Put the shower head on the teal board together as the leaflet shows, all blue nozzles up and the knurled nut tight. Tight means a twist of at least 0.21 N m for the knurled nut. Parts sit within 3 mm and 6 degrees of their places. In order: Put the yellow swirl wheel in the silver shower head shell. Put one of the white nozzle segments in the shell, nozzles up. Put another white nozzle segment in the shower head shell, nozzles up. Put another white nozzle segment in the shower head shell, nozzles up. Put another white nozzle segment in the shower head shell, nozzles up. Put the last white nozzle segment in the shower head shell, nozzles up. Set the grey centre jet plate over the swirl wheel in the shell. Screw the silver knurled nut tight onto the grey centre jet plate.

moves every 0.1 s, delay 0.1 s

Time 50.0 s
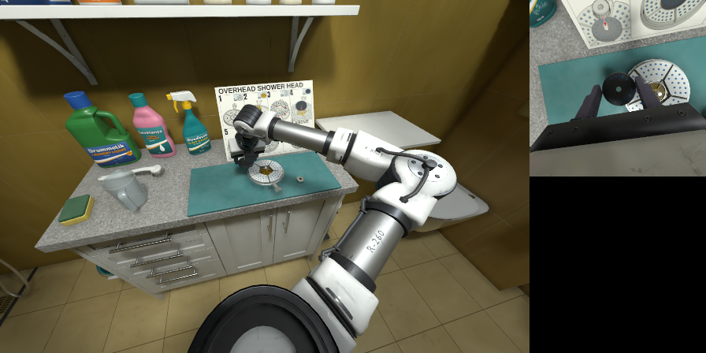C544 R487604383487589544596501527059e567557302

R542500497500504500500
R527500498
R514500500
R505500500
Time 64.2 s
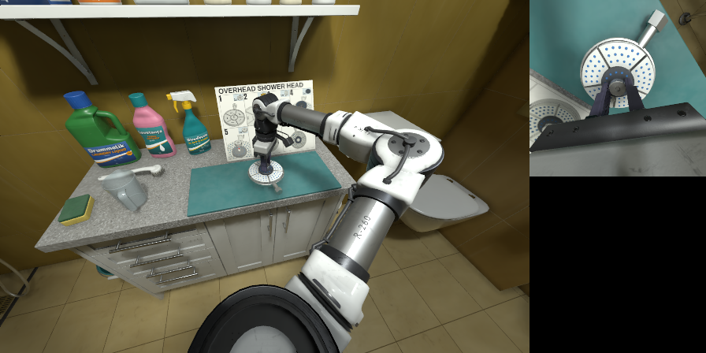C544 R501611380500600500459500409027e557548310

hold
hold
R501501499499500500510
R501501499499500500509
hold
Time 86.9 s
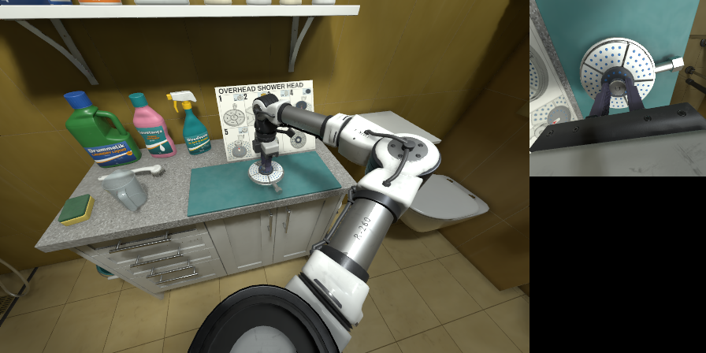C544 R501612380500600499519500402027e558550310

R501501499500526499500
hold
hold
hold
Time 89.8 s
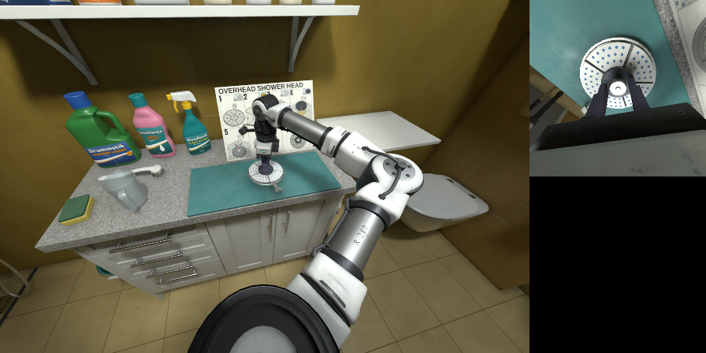C544 R501612380501600499497501600036e560564313

R500500500499441500500
R500500500500441500500
R500500500500441501500
R500500500499441501500
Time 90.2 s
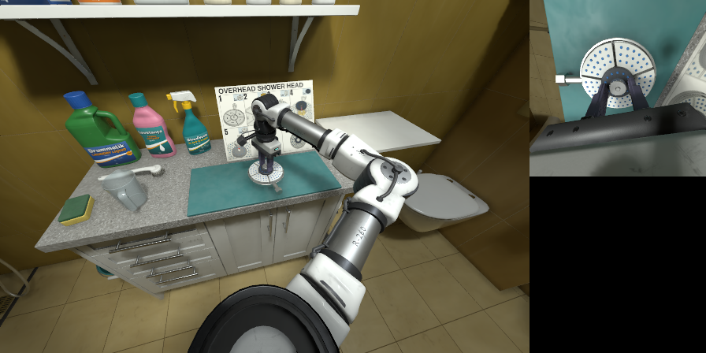C544 R501612380501600500425501566036e560567313

R500500500499441500500
R499500500500441500500
R500500500500441500500
R500500500499448500500
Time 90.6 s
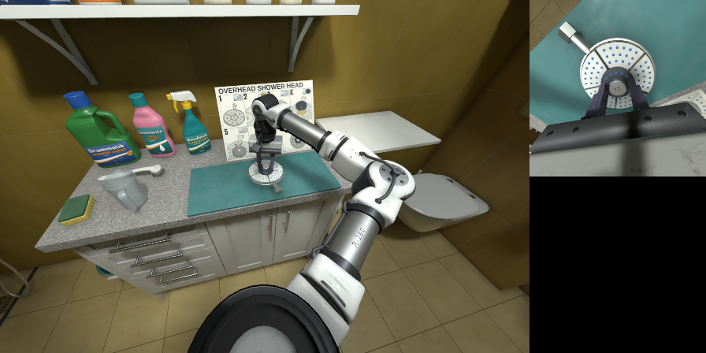C544 R501612380501600499400501491036e560568313

R500500500499460500500
R499500500500475500500
R500500500
R500500500500497500500
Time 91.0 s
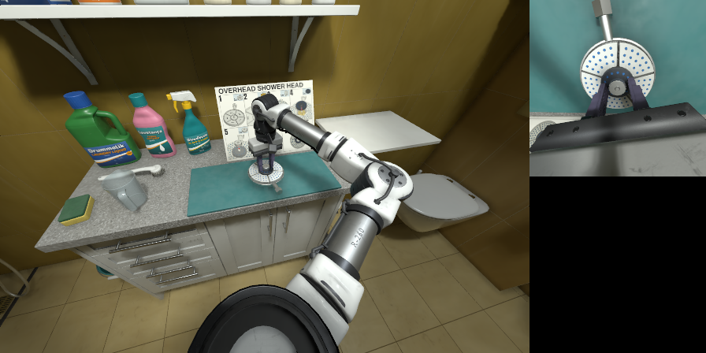C544 R501612380501600499412501453036e560569314

hold
R500500500500500500464
hold
hold
hold
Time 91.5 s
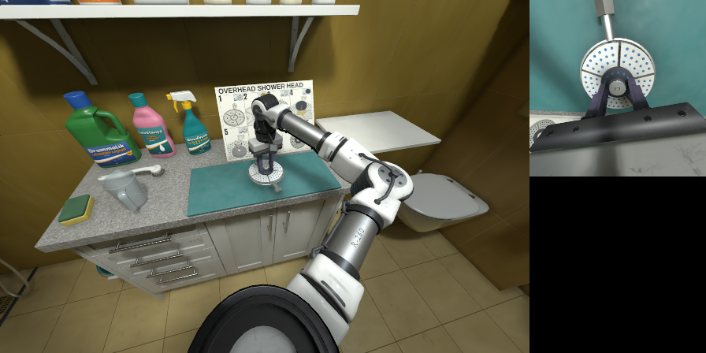C544 R501612380501600499412500453032e560569314

hold
hold
R500500500500505500500
R500500500500515500500
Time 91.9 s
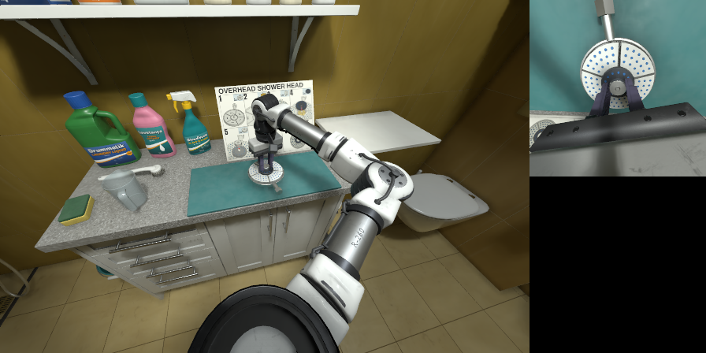C544 R501612380501600499411500455027e560569314

R500500500500530500500e500500500
R500500500500545500500
R500500500500555500500
R500500500501558500500
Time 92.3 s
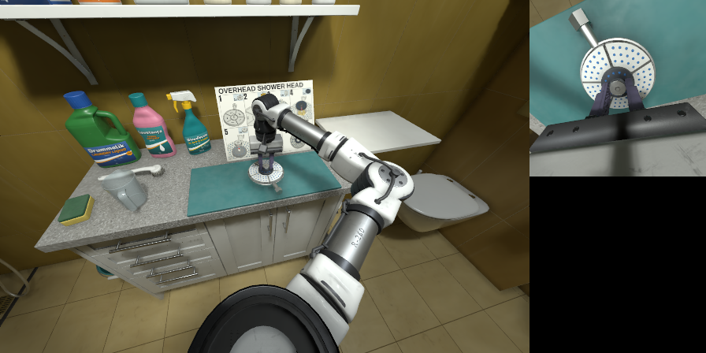C544 R501612380501600499400501508027e560568314

R500500500501559499500
R500500500501559500500
R500500500501559500500e501499499
R500500500500559500500
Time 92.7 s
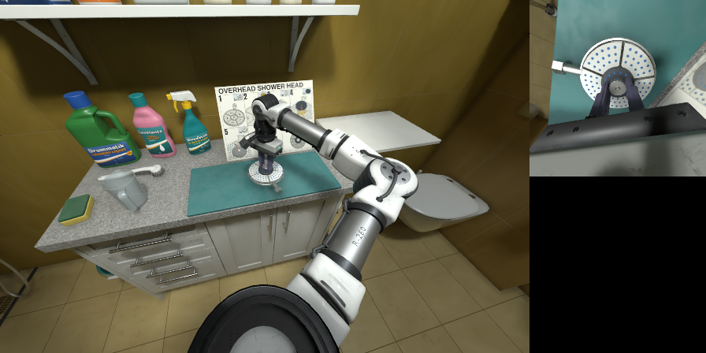C544 R501612380501600499437501578027e560566313

R500500500501559500500
R500500500501559500500
R500500500501559499500
R500500500501559499500
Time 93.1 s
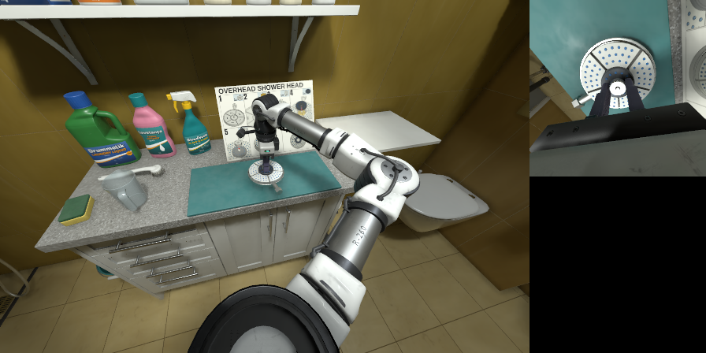C544 R501612380501600499513501599027e560564313

R500500500501559499500
R500501500501559500500
R500501500501560499500
R500501500501560499500
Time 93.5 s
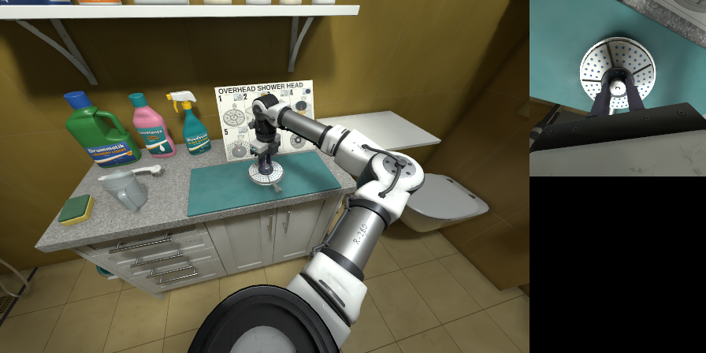C544 R501612380500600499581500558027e560561312

R500501500500559499500
R500501500500559499500
R500501500500559499500
R500501500500559499500
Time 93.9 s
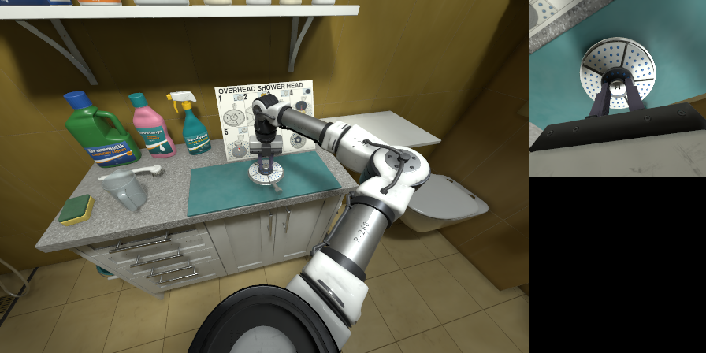C544 R501612380500600499598500481027e559557311

R500501500500559499500e498492499
R500501499500560499500
R500501499500560499500
R500501500500560499500
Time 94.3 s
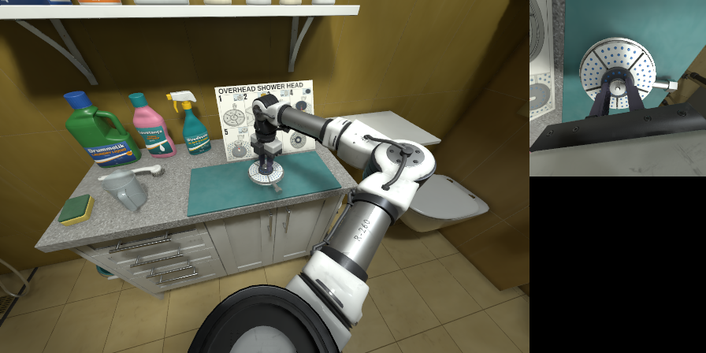C544 R500612380500600500554499416028e558553311

R501501500500554499500
R501501500500542499500
R501500500500527500500
R501500499500513500500
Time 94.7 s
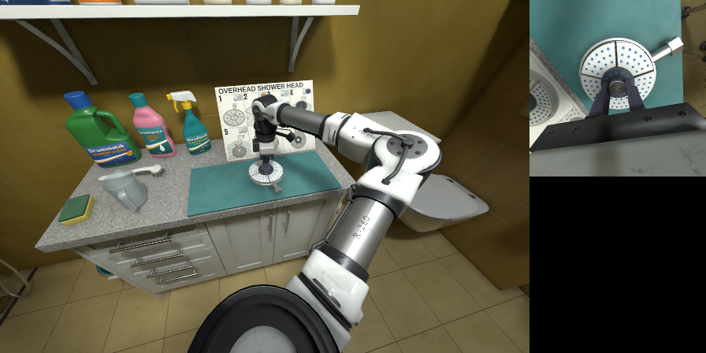C544 R501612380501600499499499400027e557549310

hold
hold
R500500500500503500500
R500500500500506500500
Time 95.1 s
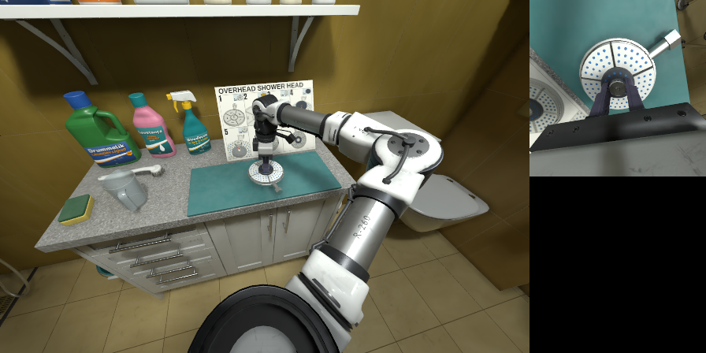C544 R501612380501600500495500400027e557548310

R500500500500513500500
R500500499500517500500
R500500499500516500500
R500500500499512500500
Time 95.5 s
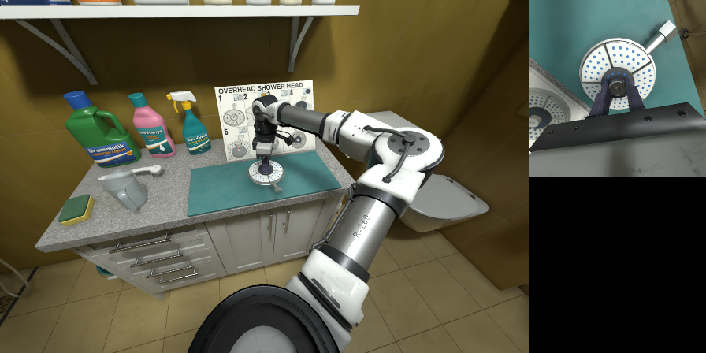C544 R501612380500600500478500403027e557547309

R500500500499507500500
hold
hold
R501500500500501500517
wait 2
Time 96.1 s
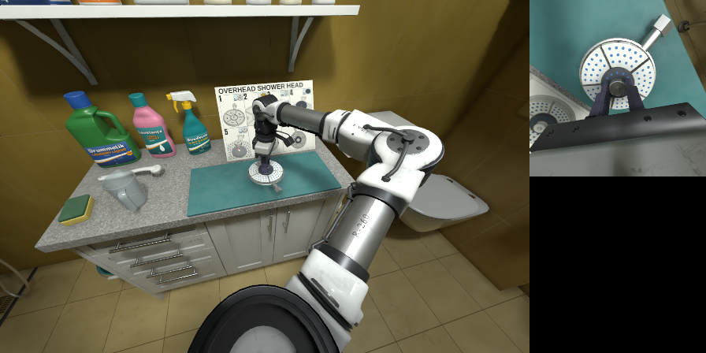C544 R501612380500600499472499404027e557547310

hold
hold
hold
hold
R499496500
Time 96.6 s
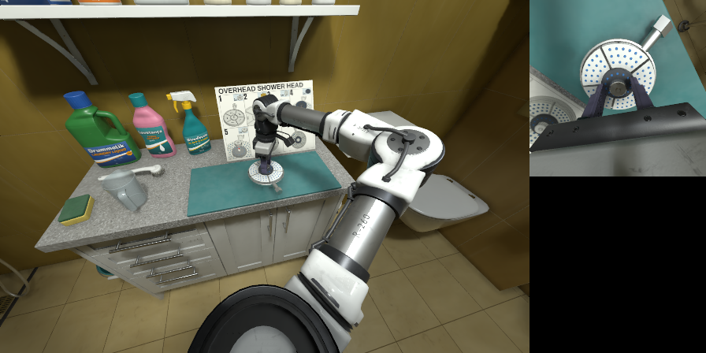C544 R501612380500600499472499404044e557547310

R499491500500500500540
R500480499501499500540
R500471498502498500540e503498496
R500467495504493500540e508502493
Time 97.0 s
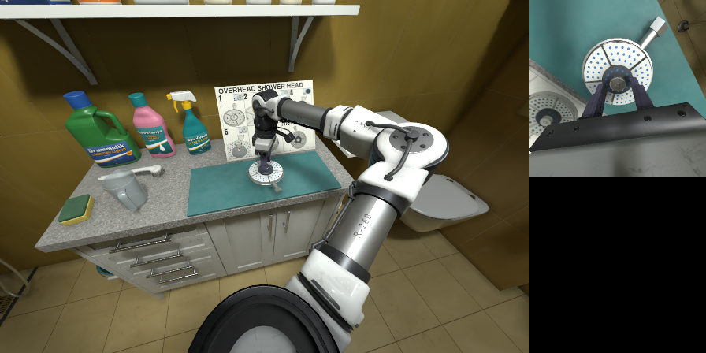C544 R501605380501600500473501404055e557545308

R499469491507486499535e513502488
R500473486511479498500e519506484
R500476482514475497500e523507479
R500479480515473496500e522503475
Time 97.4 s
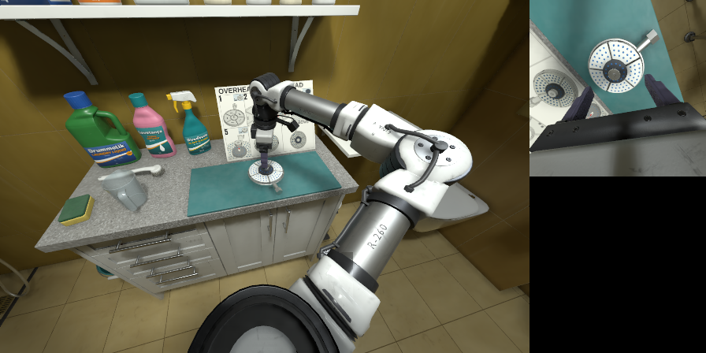C544 R501594375501599514498514401090e564547302

R499479480515472494500e519497473
R499481482514475493500
R500484486512480494500
R500491491508487496500
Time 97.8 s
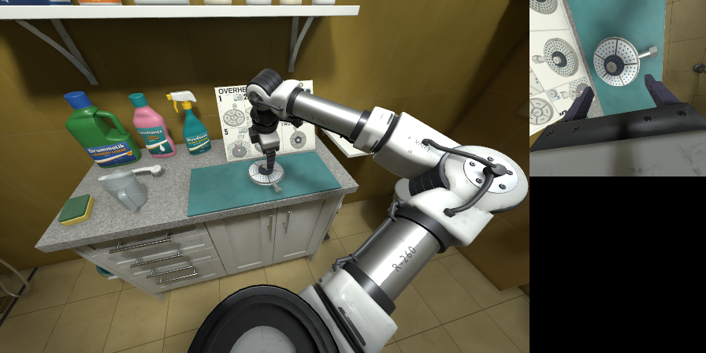C544 R500586368501594534533532411090e570546292

R500495495504493498500
hold
hold
hold
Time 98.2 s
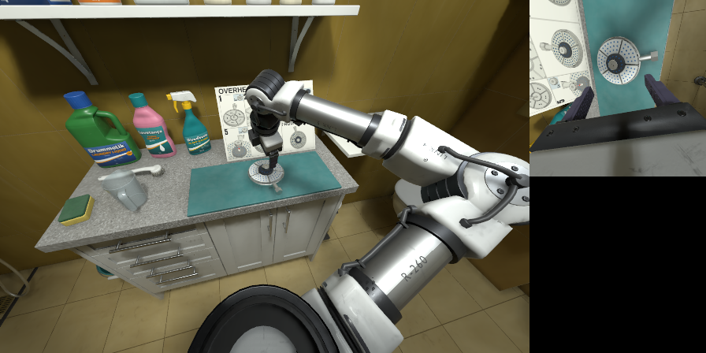C544 R500585366501593538539535415090e571546290

hold
hold
hold
hold
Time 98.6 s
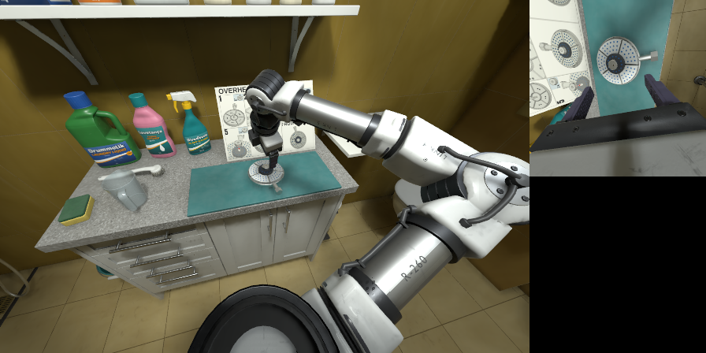C544 R500585366501593538539534414090e571546290

hold
hold
hold
hold
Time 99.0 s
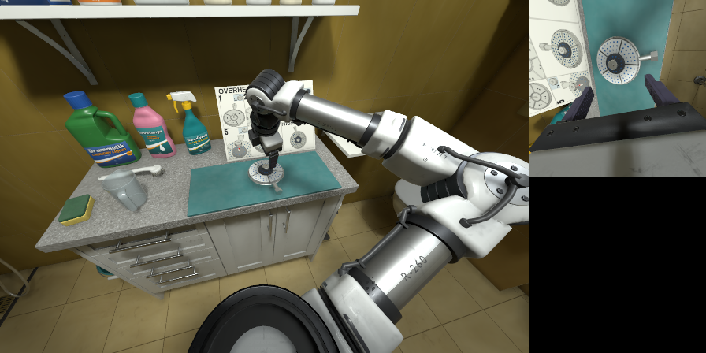C544 R500585366501593538539534414090e571546290

done
